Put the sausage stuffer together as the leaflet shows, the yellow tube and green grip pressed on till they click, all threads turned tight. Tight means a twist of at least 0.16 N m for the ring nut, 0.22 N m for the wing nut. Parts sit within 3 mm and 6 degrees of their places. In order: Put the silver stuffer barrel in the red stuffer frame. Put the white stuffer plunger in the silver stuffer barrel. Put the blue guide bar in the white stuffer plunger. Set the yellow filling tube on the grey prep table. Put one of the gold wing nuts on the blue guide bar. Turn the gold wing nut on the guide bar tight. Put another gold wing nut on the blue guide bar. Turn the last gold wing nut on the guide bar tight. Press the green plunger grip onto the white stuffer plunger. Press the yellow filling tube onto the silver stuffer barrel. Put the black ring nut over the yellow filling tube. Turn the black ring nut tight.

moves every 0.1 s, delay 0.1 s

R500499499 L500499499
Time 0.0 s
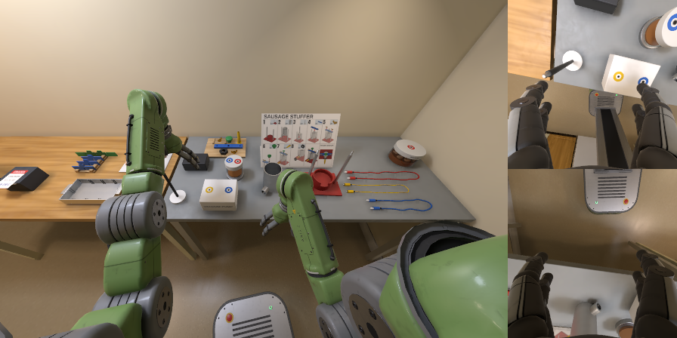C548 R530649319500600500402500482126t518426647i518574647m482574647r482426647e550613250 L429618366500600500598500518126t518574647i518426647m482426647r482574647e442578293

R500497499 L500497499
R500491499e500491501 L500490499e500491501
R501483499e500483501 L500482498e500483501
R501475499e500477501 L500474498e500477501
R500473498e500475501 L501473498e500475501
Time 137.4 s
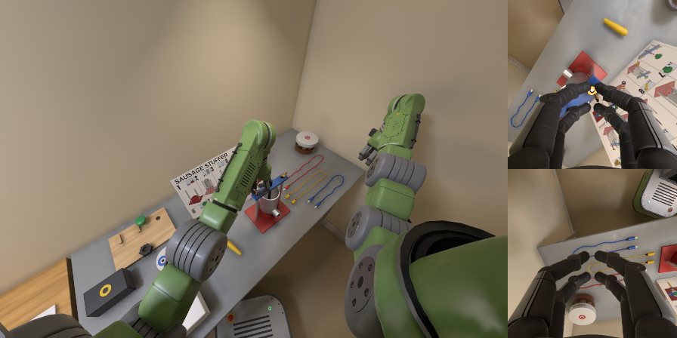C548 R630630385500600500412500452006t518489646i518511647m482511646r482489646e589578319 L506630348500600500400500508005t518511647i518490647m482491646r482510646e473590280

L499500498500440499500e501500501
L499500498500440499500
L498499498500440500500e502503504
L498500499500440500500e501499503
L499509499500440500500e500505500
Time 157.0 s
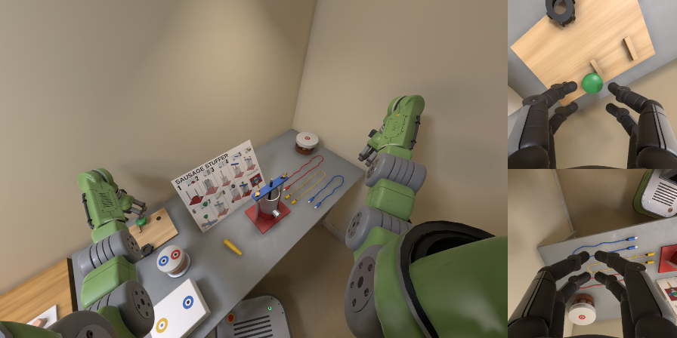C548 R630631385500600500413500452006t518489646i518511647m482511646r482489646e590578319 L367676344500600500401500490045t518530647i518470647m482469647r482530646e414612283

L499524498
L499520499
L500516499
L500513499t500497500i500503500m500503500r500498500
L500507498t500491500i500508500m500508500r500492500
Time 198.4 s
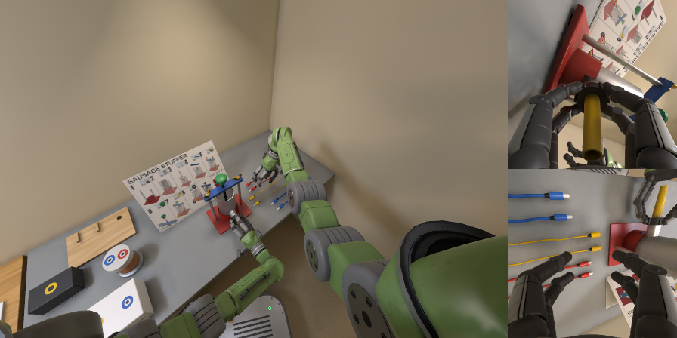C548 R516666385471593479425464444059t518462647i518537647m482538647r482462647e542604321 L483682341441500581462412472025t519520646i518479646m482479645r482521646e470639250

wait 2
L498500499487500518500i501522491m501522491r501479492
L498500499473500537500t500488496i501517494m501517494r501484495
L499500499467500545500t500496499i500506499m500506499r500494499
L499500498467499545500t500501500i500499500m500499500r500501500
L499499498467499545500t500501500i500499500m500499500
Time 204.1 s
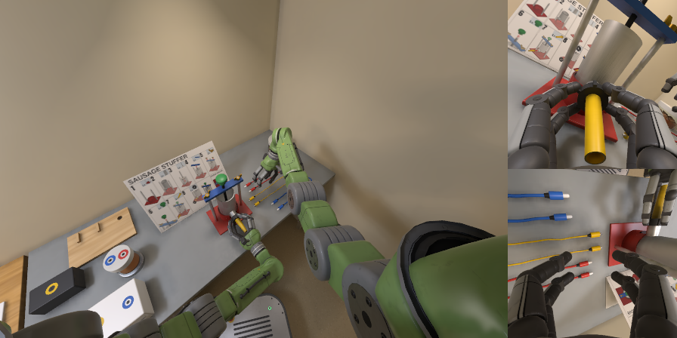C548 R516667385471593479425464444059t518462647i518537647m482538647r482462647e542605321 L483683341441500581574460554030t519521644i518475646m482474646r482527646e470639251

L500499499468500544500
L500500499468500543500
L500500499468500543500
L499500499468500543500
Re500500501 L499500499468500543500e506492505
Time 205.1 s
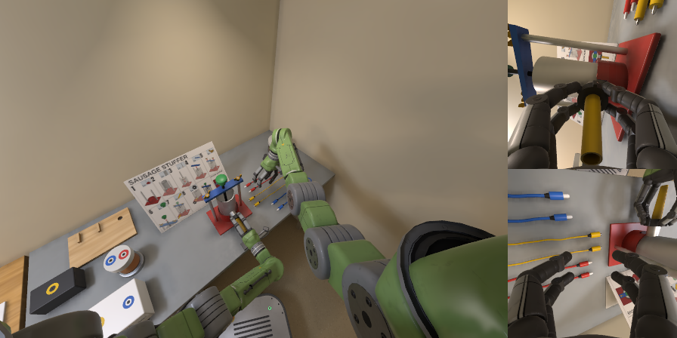C548 R516667385471593479425464444059t518462647i518537647m482538647r482462647e542606321 L483683341441499581500600501030t519521644i518475646m482474646r482527646e474634254

L498501498481500526500t500501500i500499500r500501500
L498500498493500510500t500502500i500499500m500499500r500502500
Lt500503500i500499500m500499500r500502500
Lt499507501i500496500m500496500r500505500
L499500499t499510501i500494500m500495500r500505500
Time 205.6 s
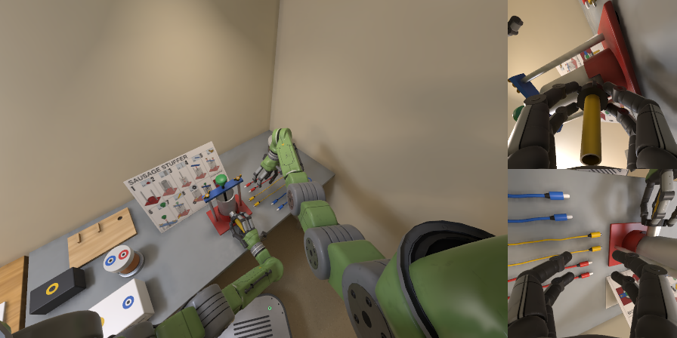C548 R516667385471593479425464444059t518462647i518537647m482538647r482462647e541606321 L483684341441500581462588473035t520523645i518472646m482471646r482530646e475632255

Lt499511502r500503500
Li500498500m500499500r500500501
Lt500502501r500499500
L500499499505500493500t500499500
L500499499517500477500
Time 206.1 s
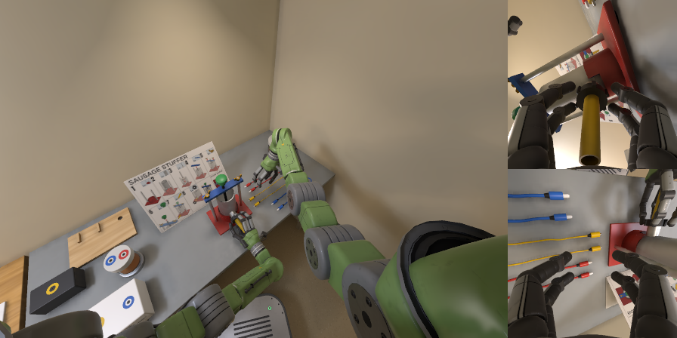C548 R516667385471593479425464444059t518462647i518537647m482538647r482462647e542606321 L483684341441500581462588473052t519535647i518467646m482467646r482534647e475632255

L499499499528500463500
L499499499532500457500
L499499499532500456500
L500499499532500457500
L500499499533500457500
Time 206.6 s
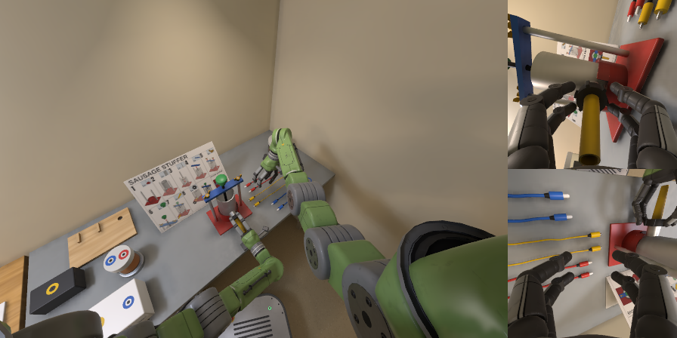C548 R516667385471593479425464444059t518462647i518537647m482538647r482462647e542606321 L483684341441500581523596517050t519533646i518467646m482467646r482533647e473635253

L500499499533500457500
L499499498533500456500
L499499498533500456500
L499499499532500457500
L499499499532500457500
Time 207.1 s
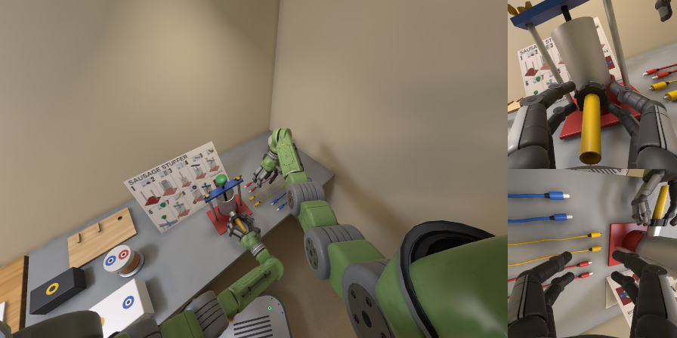C548 R516667385471593479425464444059t518462647i518537647m482538647r482462647e542606321 L483684341441500580577528557050t519533646i518467646m482467646r482533647e471638252

L499499499533500457500
L499499499533500456500
L499499499532500456500
L499500498532500457500t500495499i500506499m500506499r500493499
L499499498533500457500t500499500i500501500m500501500r500499500
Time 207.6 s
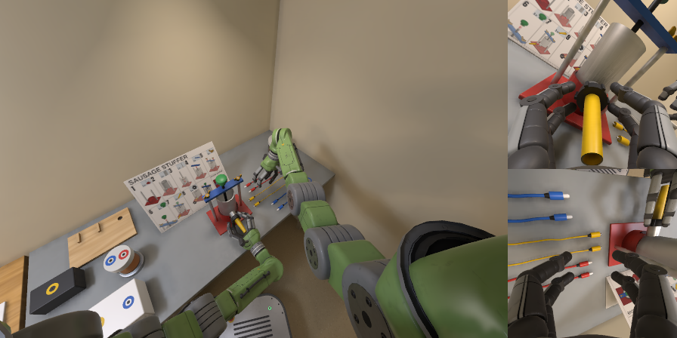C548 R516667385471593479425464444059t518462647i518537647m482538647r482462647e542606321 L483683341441500581561434545050t519533646i518467646m482467646r482533647e470640251

L499499499533500456500t500496500i500504500m500504500r500495500
L499500499527500463500t500492501i500507501m500508501r500492501
L500500499515500480500t500489500i500511500m500511500r500489500
L500499499505500494500t500497500i500502500m500502500r500498500
Lt500495498i500508498m500508498r500491497
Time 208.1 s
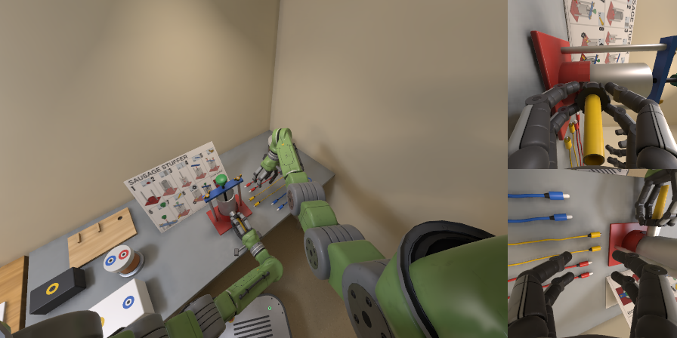C548 R516667385471593479425464444059t518462647i518537647m482538647r482462647e542606321 L483684341441500581503400503032t519524647i518475646m482476647r482524647e469641250

Lt500491497i500513496m500515495r500485495
Lt500489496i500516494m500517494r500483494
L499500498495500507500i500515495
L499499498483500523500
L500499498473500537500t500495498i500509497m500509497r500491497
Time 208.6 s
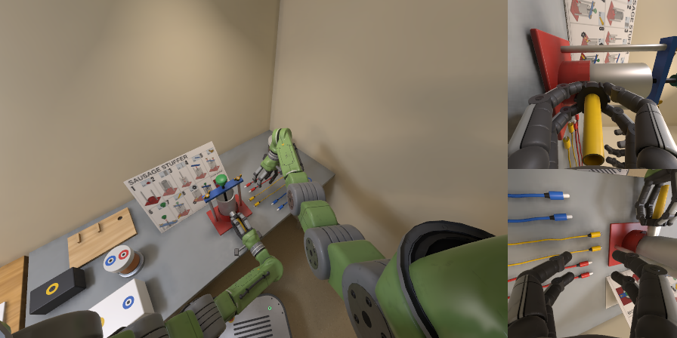C548 R516667385471593479425464444059t518462647i518537647m482538647r482462647e542606321 L483684341441500581506400505026t519521645i518479646m482478646r482521646e470641250

L500499498469500542500t500499500i500502500m500501500r500498500
L500499499468500543500t500501500i500499500m500499500r500501500
L500499499467500544500
L500499499467500544500
L499499499468500544500
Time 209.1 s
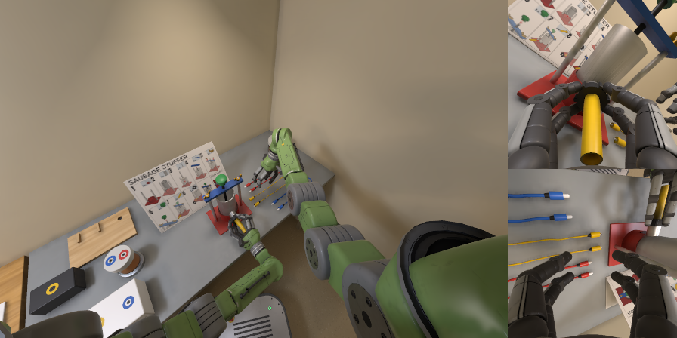C548 R516667385471593479425464444059t518462647i518537647m482538647r482462647e542606321 L483683341441500581568446550030t519522646i518476646m482477646r482522646e470640251

L499499499468500543500
L500499499468500543500
L500500499468500544500i500502500
L500500499468500544500r500498500
L500499499467500543500i500502499
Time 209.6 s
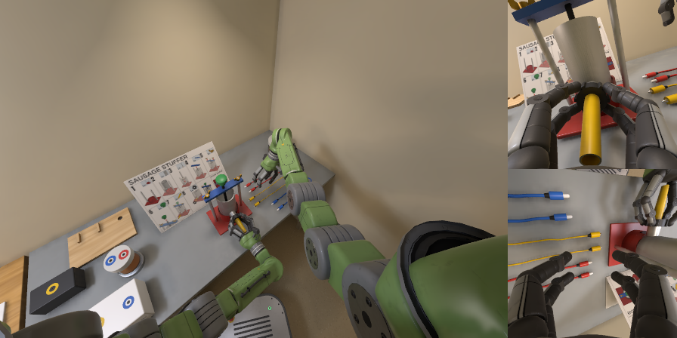C548 R516667385471593479425464444059t518462647i518537647m482538647r482462647e542606321 L483684341441500581573542554030t519522646i518476646m482476646r482523646e471638252

L499499499467500543500i500503499m500502500
L499500499468500544500
L499500499468500544500
L499500499467500544500t500505500i500497499m500496499r500503499
L499500499467500543500t499511501i500491500m500490500r500510500
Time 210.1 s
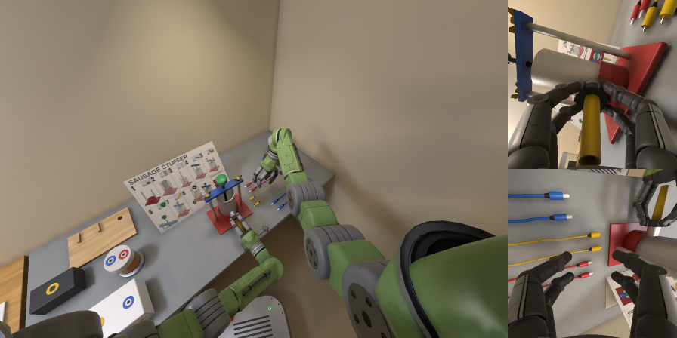C548 R516667385471593479425464444059t518462647i518537647m482538647r482462647e542606321 L483684341441500581511599509030t519523646i518477646m482477646r482523646e473636253

L499500499473500537500i500490501m500489500r500511500
L499499499485500521500t500506501i500491501r500507501
Lt500501500i500496500m500498500
L500499499i500499500
Li500501501
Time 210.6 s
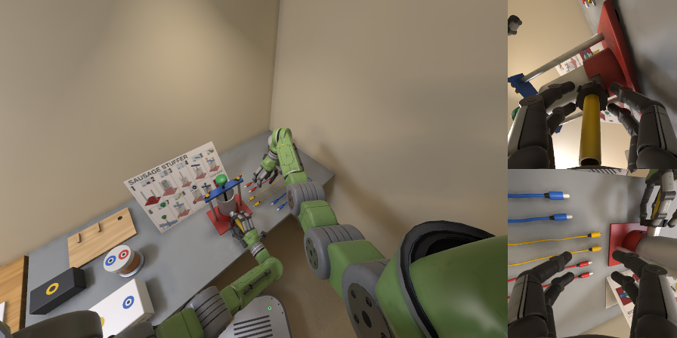C548 R516667385471593479425464444059t518462647i518537647m482538647r482462647e542606321 L483684341441500581462588472052t518533647i518466646m482466646r482533647e474633254

L500499499505500493500i500501501
L500499499517500477500i500501500
L500500499527500463500
Re500500501 L500500499531500458500e500501500
L500499499532500457500
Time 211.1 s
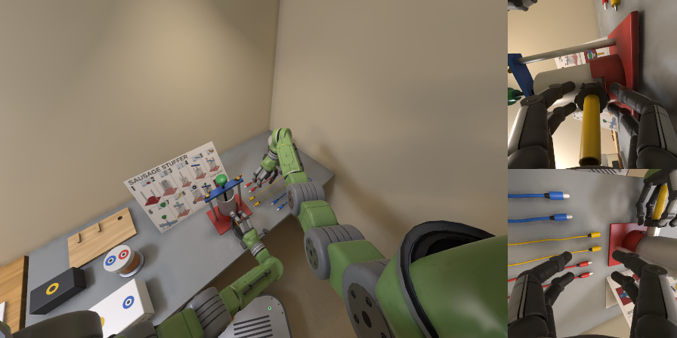C548 R516667385471593479425464444059t518462647i518537647m482538647r482462647e542606321 L483684342441500581491599493050t518533646i518467647m482467646r482533647e473635253

L500498499532500457500
L500499499532500457500
L499499498532500458500
L499499498532500458500
L499499499532500457500
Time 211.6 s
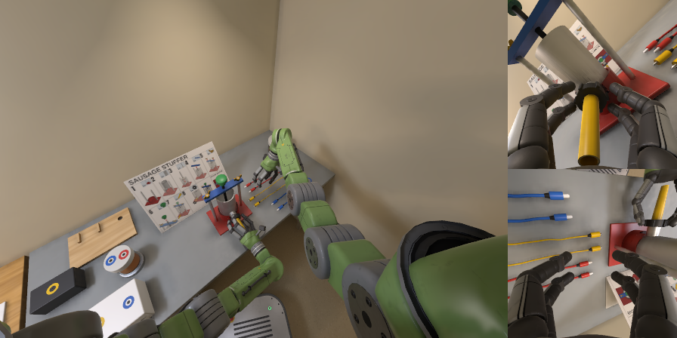C548 R516668385471593479425464444059t518462647i518537647m482538647r482462647e542607321 L483684341441500581561565545050t518533646i518467646m482467646r482533647e472637252

L499499499532500457500
L499499499531500457500
L499499499531500458500
L499499498532500458500
L499499498532500457500r500499499
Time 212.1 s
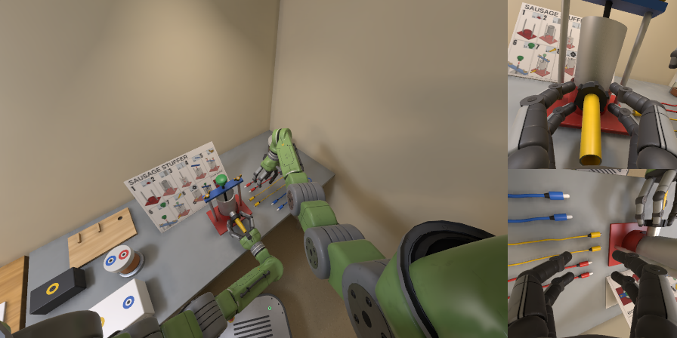C548 R516668385471593479425464444059t518462647i518537647m482538647r482462647e542607321 L483684341441500581578474557050t518533646i518467646m482467646r482533647e470639251

L499500499532500457500t500496499i500507499m500506499r500493498
L499500499532500457500t500499500i500501500m500500501r500499500
L499499499532500457500t500496501i500505501m500504501r500496501
L499499499526500464500t500492501i500507501m500507501r500493501
L500499499515500480500t500488500i500512500m500512500r500488500
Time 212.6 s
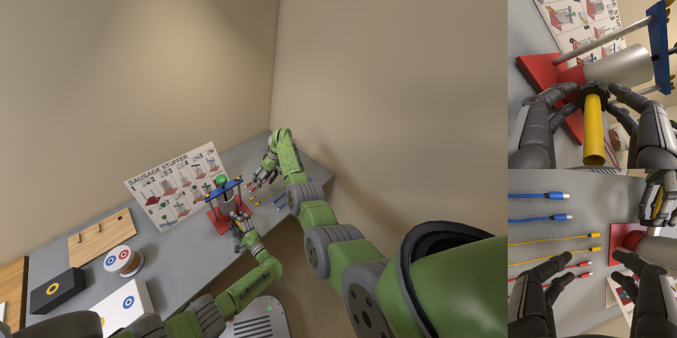C548 R516668385471593479425464444059t518462647i518537647m482538647r482462647e542607321 L483684341441500581525405518045t518530646i518470646m482469647r482530646e469641250

Lt500497499i500505499m500504499r500496499
Lt500492497i500512496m500512496r500488496
Lt500486495i500520493m500520493r500481493
Lt500482494i500525490m500524491r500476491
L500499498495500506500
